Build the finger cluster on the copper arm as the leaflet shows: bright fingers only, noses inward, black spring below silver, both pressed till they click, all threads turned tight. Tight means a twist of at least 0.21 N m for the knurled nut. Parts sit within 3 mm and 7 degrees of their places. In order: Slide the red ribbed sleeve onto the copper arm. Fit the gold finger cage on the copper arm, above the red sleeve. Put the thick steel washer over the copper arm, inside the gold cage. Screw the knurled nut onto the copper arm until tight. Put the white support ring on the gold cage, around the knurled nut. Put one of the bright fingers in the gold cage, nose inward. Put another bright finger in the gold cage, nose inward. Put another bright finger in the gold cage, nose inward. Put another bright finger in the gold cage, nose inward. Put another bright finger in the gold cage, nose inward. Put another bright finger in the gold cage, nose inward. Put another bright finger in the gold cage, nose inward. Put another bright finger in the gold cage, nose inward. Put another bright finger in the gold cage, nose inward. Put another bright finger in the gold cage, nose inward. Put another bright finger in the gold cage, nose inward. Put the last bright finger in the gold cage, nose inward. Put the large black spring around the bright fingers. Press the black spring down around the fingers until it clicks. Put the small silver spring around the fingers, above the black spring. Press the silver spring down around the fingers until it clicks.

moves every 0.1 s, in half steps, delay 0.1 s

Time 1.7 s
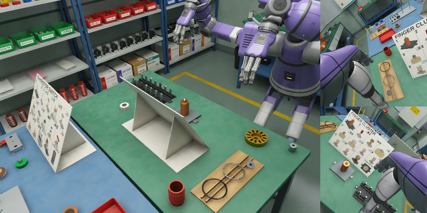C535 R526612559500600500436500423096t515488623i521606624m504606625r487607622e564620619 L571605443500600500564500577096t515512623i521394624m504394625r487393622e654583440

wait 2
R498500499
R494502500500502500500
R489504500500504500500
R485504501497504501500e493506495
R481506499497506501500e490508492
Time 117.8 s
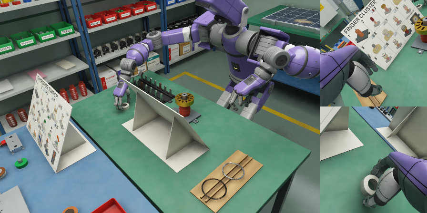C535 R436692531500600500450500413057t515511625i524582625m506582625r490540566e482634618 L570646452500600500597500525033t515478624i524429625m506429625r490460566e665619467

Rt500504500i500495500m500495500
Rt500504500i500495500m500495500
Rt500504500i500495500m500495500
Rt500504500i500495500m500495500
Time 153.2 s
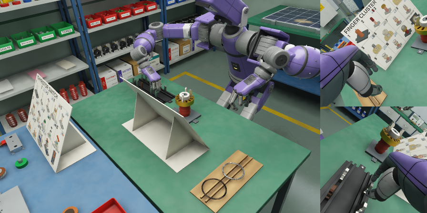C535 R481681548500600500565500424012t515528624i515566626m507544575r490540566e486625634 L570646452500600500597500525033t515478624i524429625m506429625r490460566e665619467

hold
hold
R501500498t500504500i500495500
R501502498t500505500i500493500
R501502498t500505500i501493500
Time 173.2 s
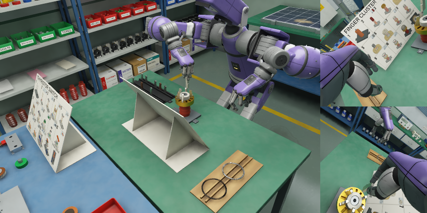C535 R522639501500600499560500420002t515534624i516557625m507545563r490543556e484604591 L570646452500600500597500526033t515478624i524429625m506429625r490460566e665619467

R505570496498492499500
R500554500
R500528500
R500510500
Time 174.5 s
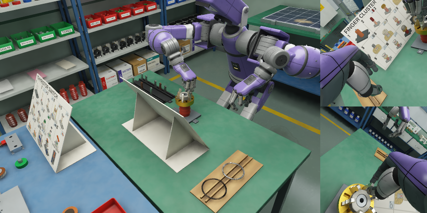C535 R523655500500600498564499423002t515534624i516557625m507545563r490543556e483614588 L570646452500600500597500526033t515478624i524429625m506429625r490460566e665619467

hold
hold
hold
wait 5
R502508501497502501500t501507498i501493498
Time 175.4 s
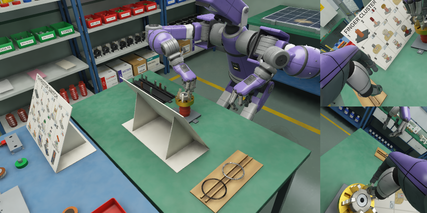C535 R523656500500600498564499423002t515534624i516557625m507545563r490543556e483614588 L570646452500600500597500525033t515478624i524429625m506429625r490460566e665619467

R502516501t500502500i500498500
R500514500t500499500i500501500
R498508499t500498500i500501500
Ri500502499
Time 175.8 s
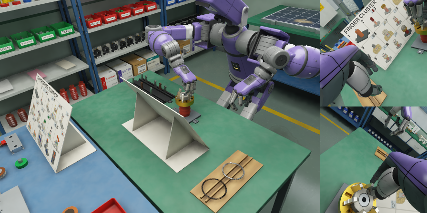C535 R523658500499600497563498422005t515532624i516559626m507545563r490543556e483615588 L570646452500600500597500525033t515478624i524429625m506429625r490460566e665619467

Rt500498500i500502500
Rt500496500i499506500m500500502r500499502
Ri499505500m500497504r500499505
Rt500498500m500500506r500499505
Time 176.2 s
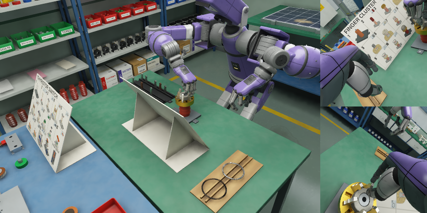C535 R523658500499600497563498422010t515529624i515564626m507544564r490542558e482615588 L570646452500600500597500525033t515478624i524429625m506429625r490460566e665619467

R499494502m500498506r500499505
R499460506m499500507r500499505e500476507
R494430517m499500505r500499505e504460516
R477442549
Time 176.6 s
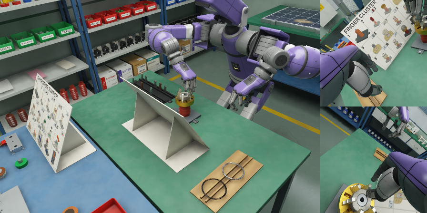C535 R523652501499600497563498422011t515528624i515565625m506543571r490541563e483613589 L570646452500600500597500525033t515478624i524429625m506429625r490460566e665619467

R462472582m500501502
R450504601503498499500
R448530604e498526607
R448542604e507528615
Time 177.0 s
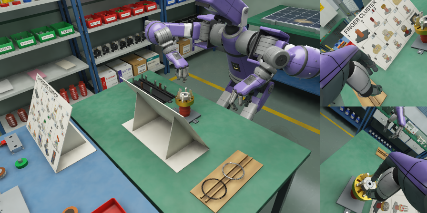C535 R514648519499600497564499423011t515528624i515565625m506544574r490540566e481612605 L570646452500600500597500525033t515478624i524429625m506429625r490460566e665619467

R450544605503498499500e516530608
R451544604e525524602
R449546603
R452552597503500499500
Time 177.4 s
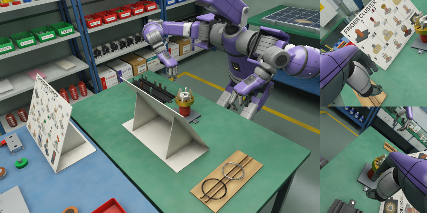C535 R503658542499600498564499423011t515528624i515565625m506544574r490540566e484618629 L570646452499600500597501525033t515478624i524429625m506429625r490460566e665619467

R459564587505498499500
R470572561
R481576535
R492566516
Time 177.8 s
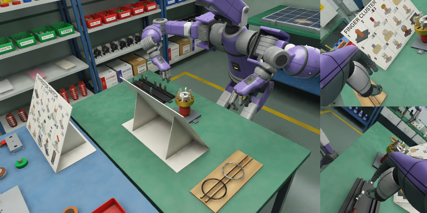C535 R495674559500600500565500424011t515528624i515565625m506544574r490540566e492624646 L570646452500600500597500526033t515478624i524429625m506429625r490460566e665619467

R498550503
R500528500
hold
hold
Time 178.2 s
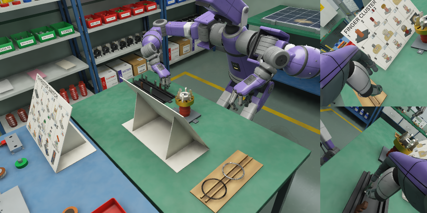C535 R494681559500600500565500424011t515528624i515565625m506544574r490540566e492625647 L570646452500600500597500525033t515478624i524429625m506429625r490460566e665618467

hold
R501500498t500505500i500495500
hold
Rt500505500i501494500
Rt500504500i501494500
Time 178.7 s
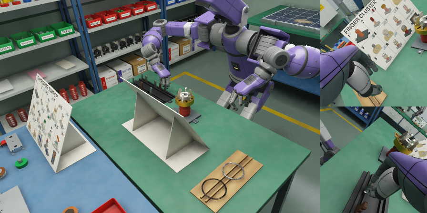C535 R494681559500600500565500424005t515532624i515561626m506544574r490540566e492625646 L570646452500600500597500525033t515478624i524429625m506429625r490460566e665618467

Rt500504500i501494500
Rt500501499i500498499
Rt501506498i501494497m500500499r500500499
Rt501510497i502490496m500500497r500500497
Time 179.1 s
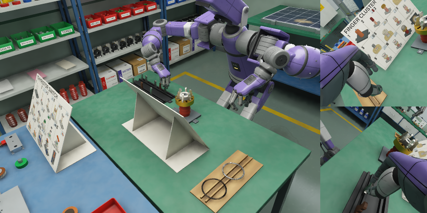C535 R495681559500600500565500424003t515533624i516559625m506544574r490540566e492625646 L570646452500600500597500525033t515478624i524429625m506429625r490460566e665618467

R500494500500502500500t501512496i502489496
R500458500500514500500m500500497r500500497
R501418498500530500500m500500497r500500497
R505396496500556500500m500500497
